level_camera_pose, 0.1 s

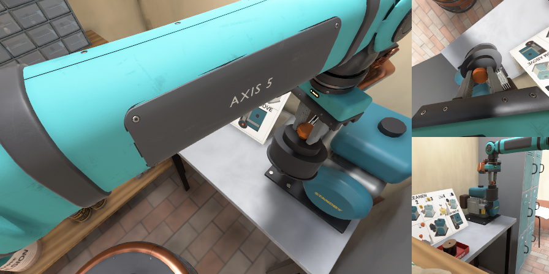R 169 330 247, 0 100 0, -40 0 92, 30. Camera 1363, -7 80 59, 100 8 0
R542582312500600500460500592030

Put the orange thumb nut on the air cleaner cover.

R542582312500600500527500596019
